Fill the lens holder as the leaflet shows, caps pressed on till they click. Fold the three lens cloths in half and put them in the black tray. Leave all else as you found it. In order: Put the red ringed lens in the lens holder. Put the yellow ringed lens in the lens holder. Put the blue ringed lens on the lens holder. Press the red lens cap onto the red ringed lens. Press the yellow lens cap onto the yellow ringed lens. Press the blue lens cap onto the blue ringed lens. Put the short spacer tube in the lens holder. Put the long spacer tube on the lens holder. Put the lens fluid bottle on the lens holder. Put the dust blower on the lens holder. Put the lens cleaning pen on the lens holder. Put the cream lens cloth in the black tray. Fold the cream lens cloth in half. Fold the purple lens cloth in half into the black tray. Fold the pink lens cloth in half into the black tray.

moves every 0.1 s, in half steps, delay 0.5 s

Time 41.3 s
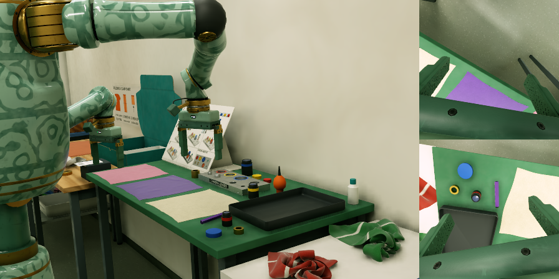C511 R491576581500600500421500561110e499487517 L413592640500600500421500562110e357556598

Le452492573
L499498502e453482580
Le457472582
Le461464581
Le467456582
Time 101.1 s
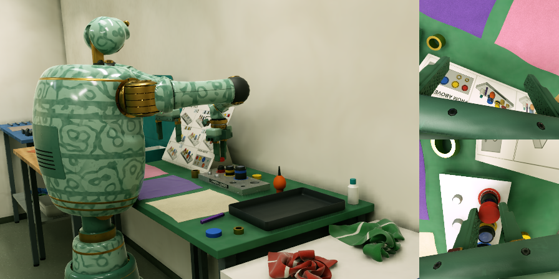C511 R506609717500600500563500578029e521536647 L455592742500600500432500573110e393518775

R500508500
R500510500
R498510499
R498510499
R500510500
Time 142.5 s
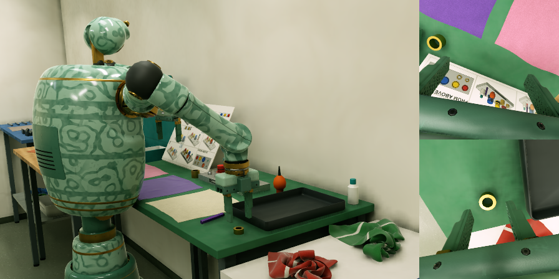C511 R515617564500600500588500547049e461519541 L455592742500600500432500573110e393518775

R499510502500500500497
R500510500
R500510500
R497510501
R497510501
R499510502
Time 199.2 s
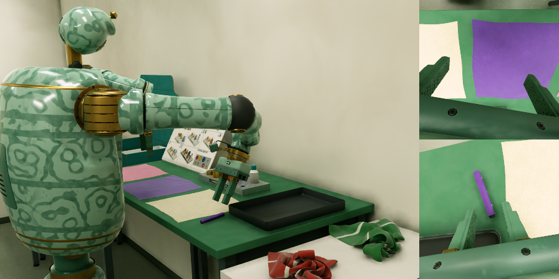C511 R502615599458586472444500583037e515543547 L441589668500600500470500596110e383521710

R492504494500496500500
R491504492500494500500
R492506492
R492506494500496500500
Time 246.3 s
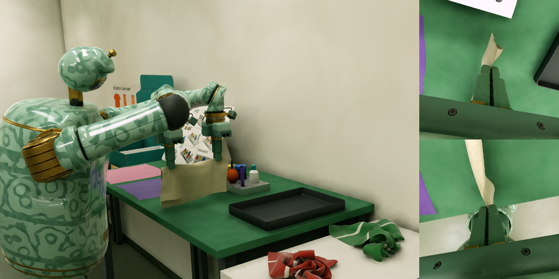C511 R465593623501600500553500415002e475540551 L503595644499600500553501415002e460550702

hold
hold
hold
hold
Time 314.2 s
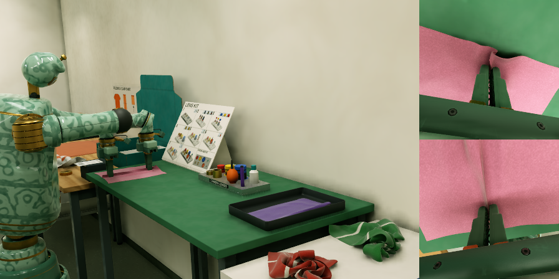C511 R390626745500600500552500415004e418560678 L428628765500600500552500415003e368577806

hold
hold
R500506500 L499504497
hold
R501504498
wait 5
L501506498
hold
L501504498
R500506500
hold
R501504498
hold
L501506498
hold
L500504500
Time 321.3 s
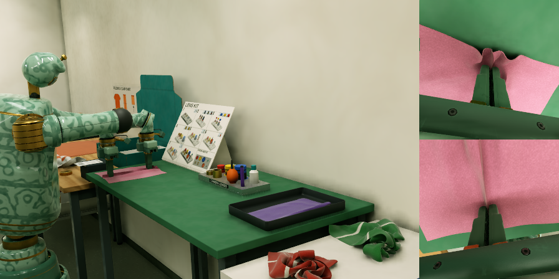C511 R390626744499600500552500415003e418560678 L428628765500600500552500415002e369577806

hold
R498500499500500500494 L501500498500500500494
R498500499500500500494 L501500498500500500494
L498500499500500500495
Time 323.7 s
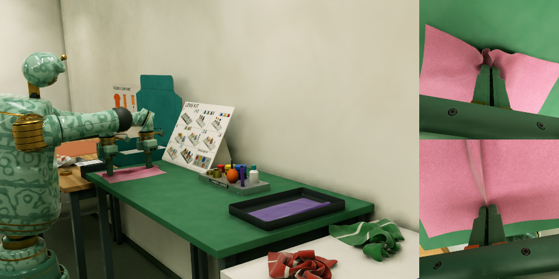C511 R390624745499600500552500415002e418558678 L428626765500600500552500415002e369576806

R498476499 L498476499
R499476497 L498476499
R501478498 L500476500
R500478500 L501478498
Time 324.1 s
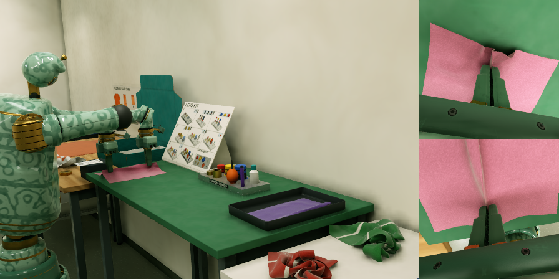C511 R390620745499600500552500415002e418555678 L428621765500600500552500415002e369573806

R498480499 L499482497
R498488499 L498490499
hold
R500500500 L500498500
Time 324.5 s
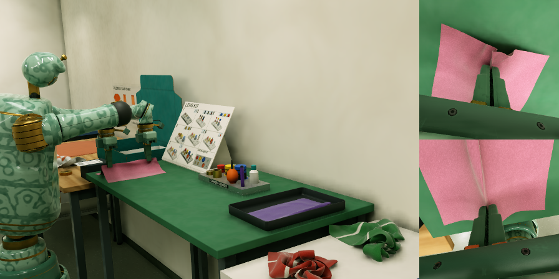C511 R390615744499600500552500415002e418552678 L428616765500600500552500415002e369570807

hold
hold
R498492499503498499500 L498492499
R498482499 L498482499500498500500
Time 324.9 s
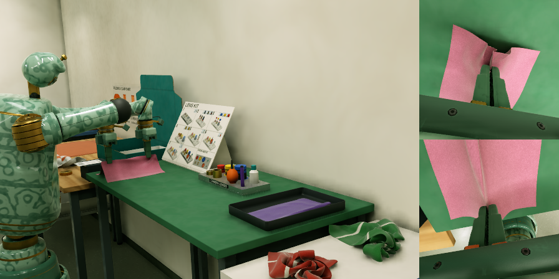C511 R390612744499600500552500415002e418551677 L428613765499600500553500415002e370568807

R499472497 L498472499
R499466497500498500500 L496466498
R497462497 L496462498500498500500
R495462496500498500500 L494462498
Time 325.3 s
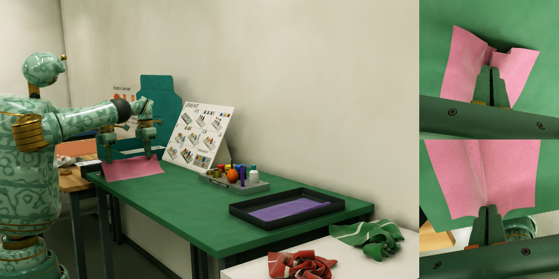C511 R390612744500600500553500415002e418550677 L428613765500600500553500415002e370568807

R495464496498496499500 L492462499500496500500
R494464493500492500500 L489464500500492500500
R490464487500488500500 L483466499500490500500
R486466481500486500500 L475466498500486500500
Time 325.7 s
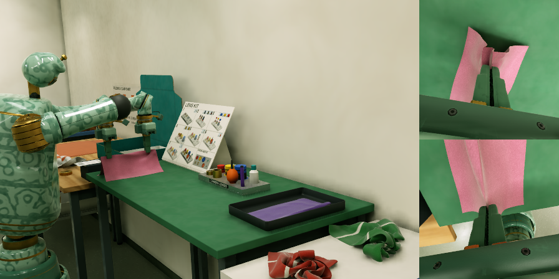C511 R390605744500600501554501416002e418546676 L428606765500600500554500416002e370563807

R485470479500486500500 L470470498500484500500
R485476479500484500500 L470474498500486500500
R485478479500484500500 L472478499500486500500
R487480479498486499500 L472480499499486502500
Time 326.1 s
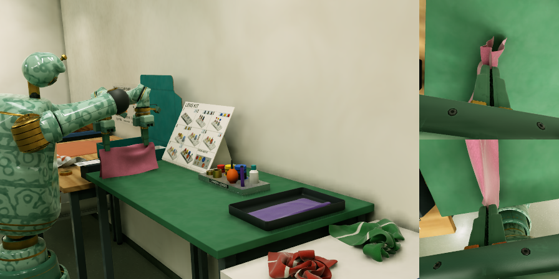C511 R389597742500600501559501419002e417541675 L426598765500600500558500419002e369557808

R488484482498486499500 L472482499499486502500
R489488485500486500500 L477486499500486500500
R492492488500490500500 L481492498500490500500
R495494491500494500500 L487494499500492500500
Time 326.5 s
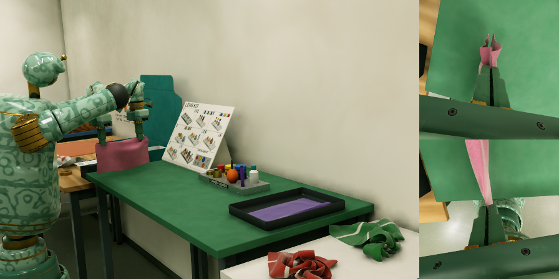C511 R386591738500600501568501426002e418537672 L420592765500600500567500426002e365552810

L494498499
hold
R498500499
hold
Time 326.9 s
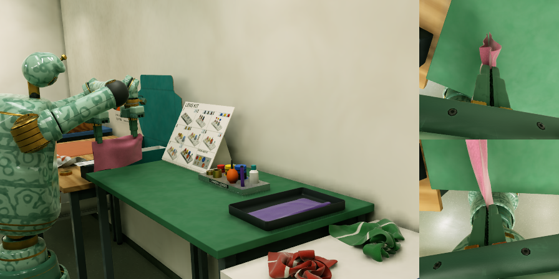C511 R383588734500600501574500433002e418534670 L414590765500600500574500433002e361548812

L498498499
hold
hold
hold
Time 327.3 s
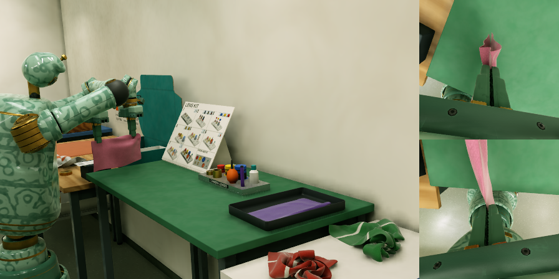C511 R383588734500600501575500434002e418534670 L414589765500600500575500434002e361548812

hold
hold
hold
hold
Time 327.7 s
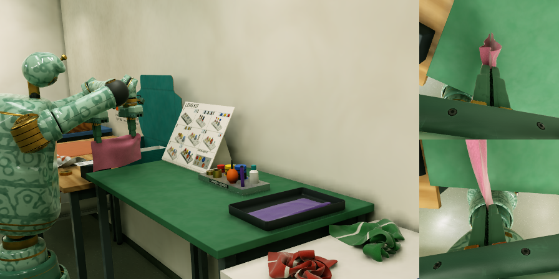C511 R383588734500600501575500434002e418534670 L414589765500600500575500434002e361548812

B501498499
B504492495
B507485490
B510477485
B513470480
B516464477
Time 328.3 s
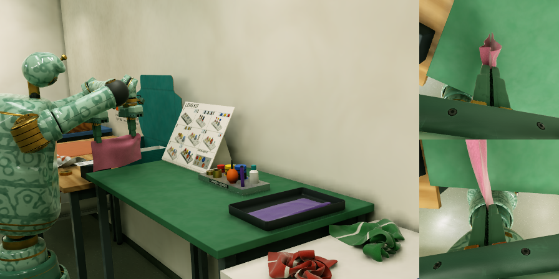C511 R383588734500600500575500434002e418534670 L414589765500600500575500434002e361548812

B518459474
B520455471
B521452469
B521451468
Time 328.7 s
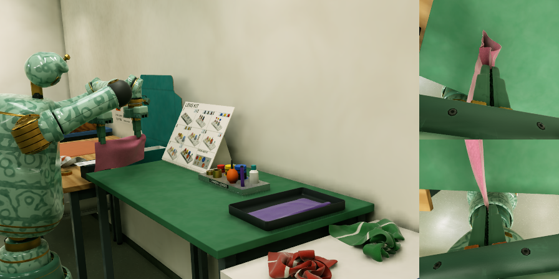C511 R392588723500600500572500431002e424534657 L424589753500600500572500431002e373548802

B521451468
B520452469
B520454471
B519458473
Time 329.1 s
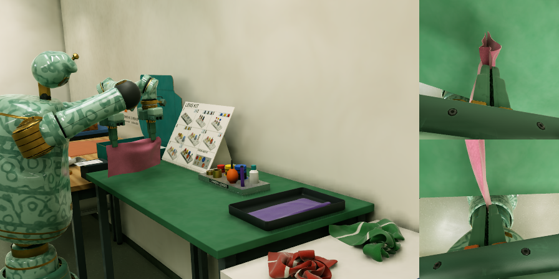C511 R409588700500600500566500425002e435534632 L444589726500600500566500425002e397548780

B517462475
B514468479
B511474483
B508481488
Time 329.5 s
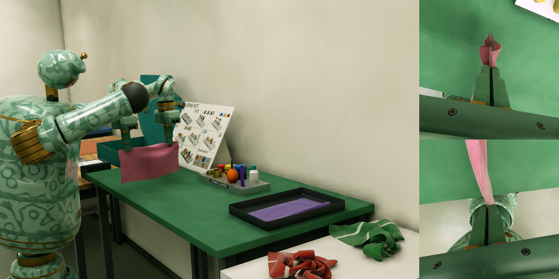C511 R425588672500600501558500419002e445534602 L462589696500600500559500419002e421548754

B505489493
hold
B502499500
B503498500
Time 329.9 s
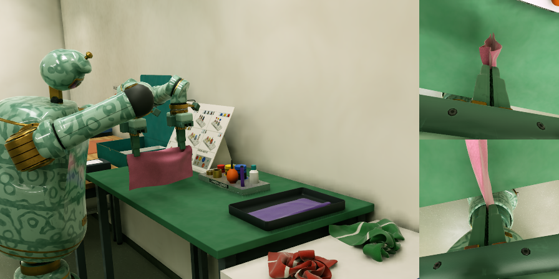C511 R435588653500600501553500415002e449534582 L473589673500600500553500415002e436548735

B505496500
B507494500
B509493500
B511492500
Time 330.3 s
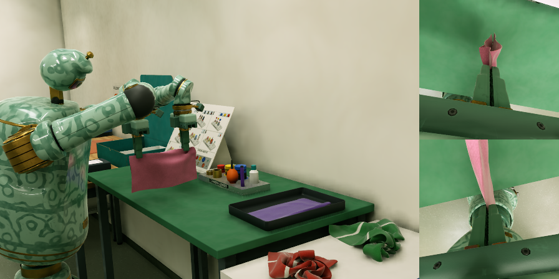C511 R436588649500600500552500414002e450534578 L475589670500600500552500415002e439548731

B513490500
B515489500
B516488500
B518486500
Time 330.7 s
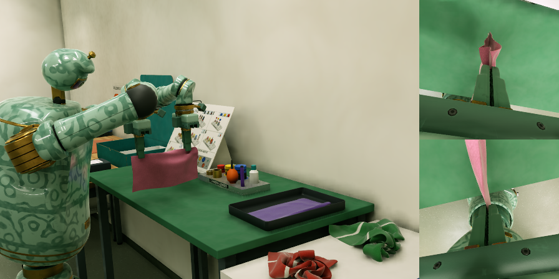C511 R439588647501600500552500414002e453534575 L478589667500600500552500415002e441548728

B519485500
B520484500
B521484500
B523483500
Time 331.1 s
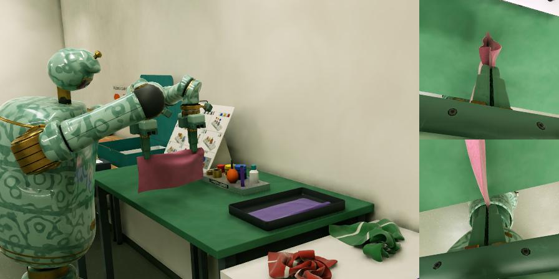C511 R446588642500600500552500414002e460534571 L484589662500600500552500415002e448548724

B524482500
B524482500
B524481500
B524481500
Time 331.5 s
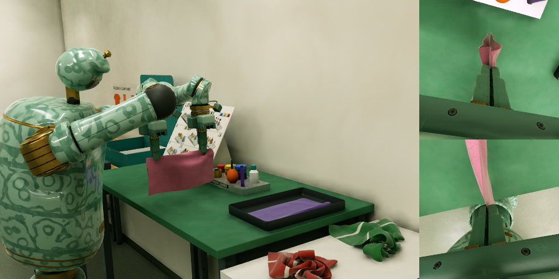C511 R454588635500600500552500414002e468534564 L493589655500600500552500415002e456548717

B525481500
B525481499
B525481500
B524481500
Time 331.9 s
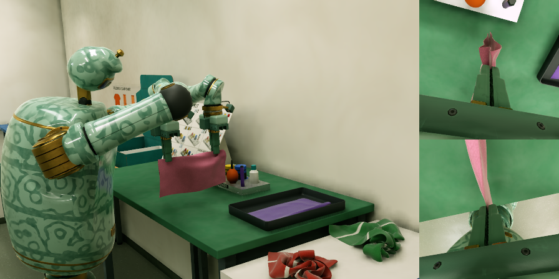C511 R465588627500600500552500414002e479534555 L503589647500600500552500415002e467548708

B524482500
B523482500
B522483500
B521484500
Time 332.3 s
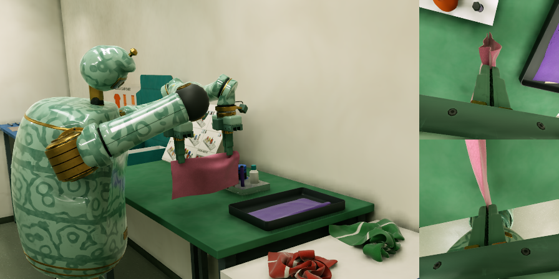C511 R476588618500600500552500414002e490534547 L515589639500600500552500415002e478548700

B521484500
B519485500
B518486500
B516488499
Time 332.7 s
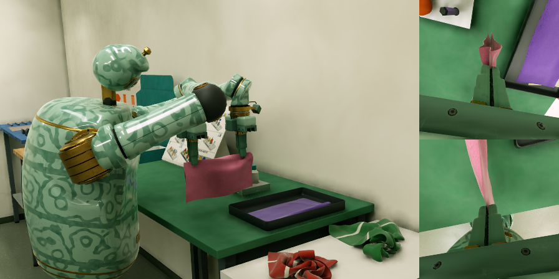C511 R486588610500600500552500414002e500534539 L525589631500600500552500415002e488548692

B515489500
B513490500
B511491500
B509493500
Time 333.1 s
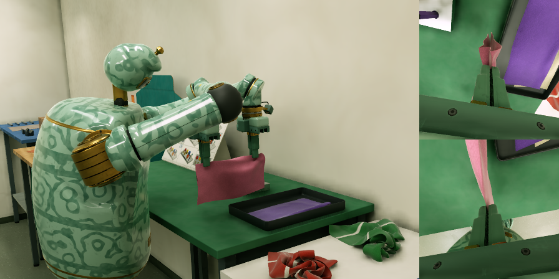C511 R495588604500600500552500414002e509534532 L533589624500600500552500414002e497548685

B508494500
B506496500
B503498500
hold
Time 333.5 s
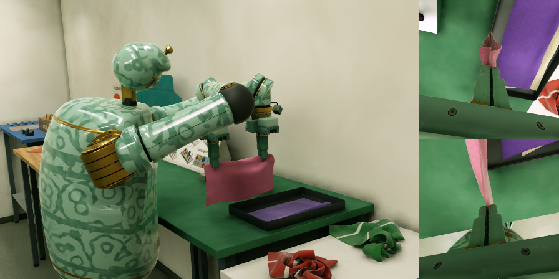C511 R501588599500600500551500414002e514534528 L539589619500600500552500414002e503548681

hold
hold
hold
hold
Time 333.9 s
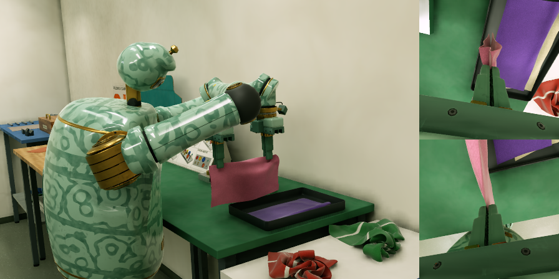C511 R503588597500600501551500414002e517534526 L542589617500600500552500414002e505548679

hold
hold
hold
hold
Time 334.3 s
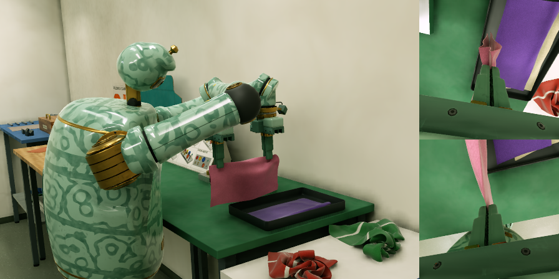C511 R503588597500600500551500414002e517534526 L542589618500600500552500414002e505548679

hold
hold
R504498502 L503498503
R510500507 L510498507
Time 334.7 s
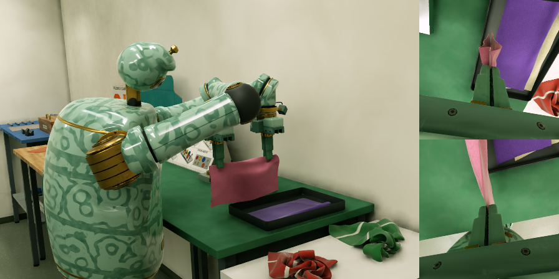C511 R503588597500600500551500414002e517534526 L542589618500600500552500414002e505548679

R519500512 L519500512
R524500515 L524500515
R529500514500498500500 L528500516
R529500514 L530500517501498498500
R531500515 L530500517
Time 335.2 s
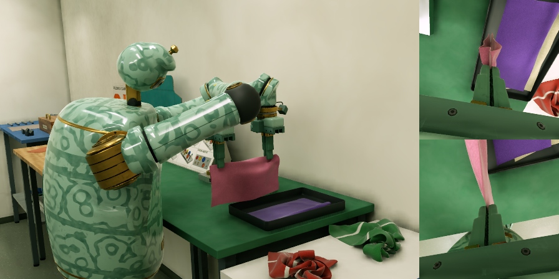C511 R504588598500600500551500414002e517534526 L543589618500600500552500414002e505548679

R531500515 L530500517
R531502515 L530502517
R532504516 L532504518
R534508517 L533508519
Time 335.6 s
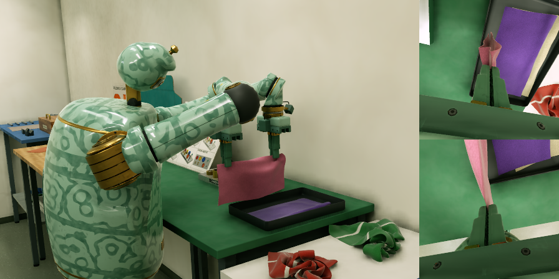C511 R510588601500600500552500415002e516534529 L549590622500600500552500415002e506549678

R532512516 L532510518500500500500
R525514508 L525514508
R518516499 L517516501
R512524492502498501500 L511522494504500502500
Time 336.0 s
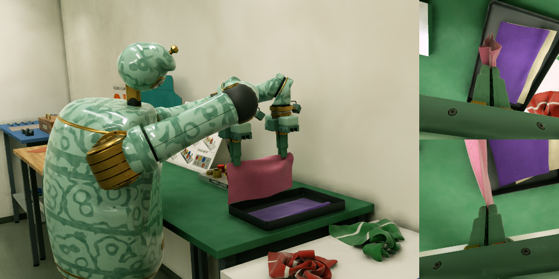C511 R518589605500600500552500415002e515535532 L556590625500600500553500415002e507551677

R507530490505500504500 L507530488506500502500
R505532487505500504500 L508532486506500502500
R506528485506500502500 L508528486504500502500
R507526483506500502500 L507526483504500502500
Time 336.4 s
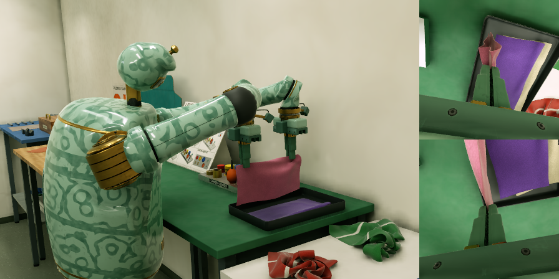C511 R524592607500600500552500415002e516537534 L562593628500600500553500415002e509553675

R510524481506500502500 L508524482506500502500
R511524479506500502500 L511524479507500503500
R512524477505500504500 L514524478506500502500
R512522477505500504500 L512520477506500502500
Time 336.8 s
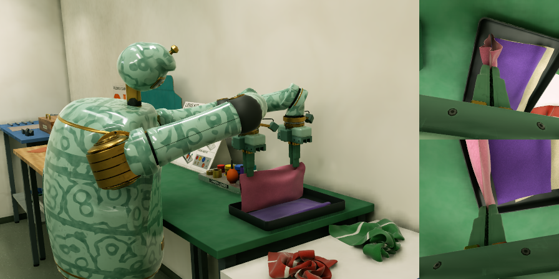C511 R525599604498600504553505415002e519542530 L564600625498600504552505415002e512556671

R512520477505500504500 L512518477506500502500
R513518475506500502500 L513518475506500502500
R514516473506500502500 L514518473506500502500
R515514474506500502500 L515514474506500502500
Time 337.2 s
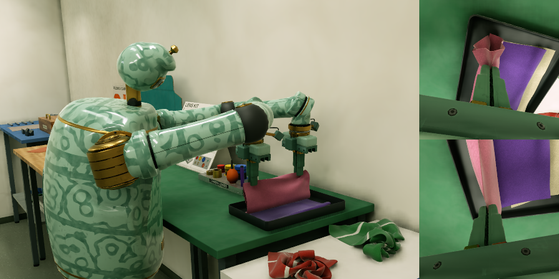C511 R528605600495600508553509415002e521547523 L566606620495600508552509415002e516559665

R514512473505500504500 L515510474504500502500
R514510473503500503500 L515510474504500502500
R516510472504500502500 L514510471506500502500
R516512472506502502500 L514512473506500502500
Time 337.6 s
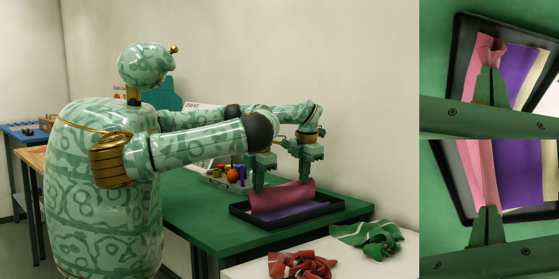C511 R531609594493599512552514416002e523551516 L569610615493599513552514416002e519560657

R514514473505500504500 L515514474504500502500
R512516477504500502500 L515516476504500502500
R512518477504500502500 L512518477504500502500
R511520479504500502500 L511520479504500502500
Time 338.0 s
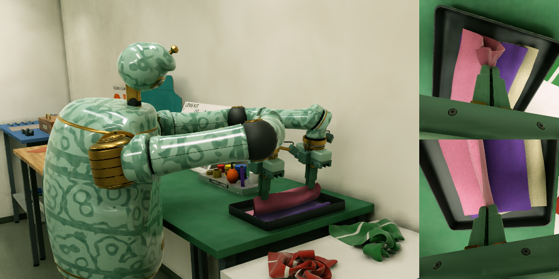C511 R535612588491598515552518416002e523554509 L573613609491598516552518417002e522561647

R510520481504500502500 L510520481504500502500
R508516486504500502500 L508516486504500502500
R504510491 L504510491
R502504494 L502504496
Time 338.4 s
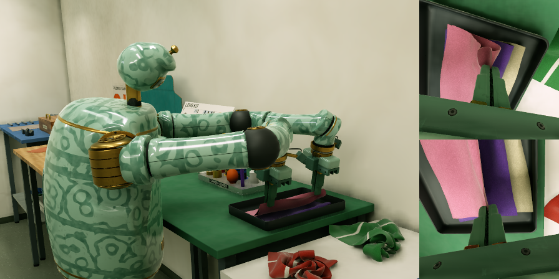C511 R538616583489598519551522417002e524557503 L576617604489598519552522417002e524563637

hold
hold
R498502499 L499502497
R499504497500500500518 L502504496500500500518
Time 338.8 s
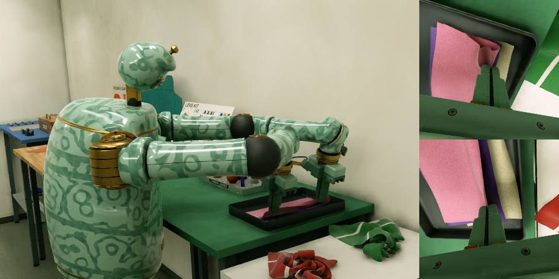C511 R540619579488597521551525418002e523560499 L578620600487597521551525418002e525565629

R501504498 L502504496
R501502498500500500512 L500502496500500500515
R499502497
R500500496 L501500498
R502496496 L502498496
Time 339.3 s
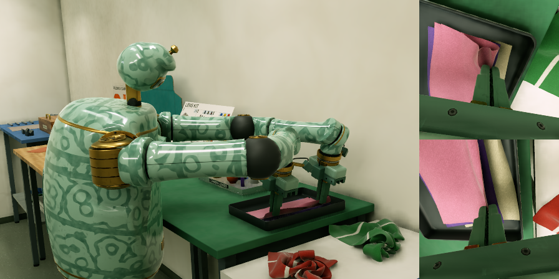C511 R540620579488597521551524418002e523561499 L578621600488597521551524418002e524566628

R502494496 L502494496
hold
hold
hold
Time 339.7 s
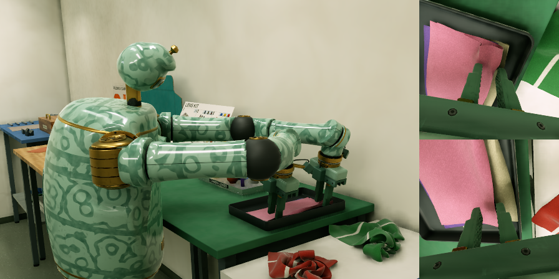C511 R540621578488597521551524418022e523561498 L579622599488597521551524418021e524566627

hold
hold
R502492496 L502492494
R504482491 L504482491
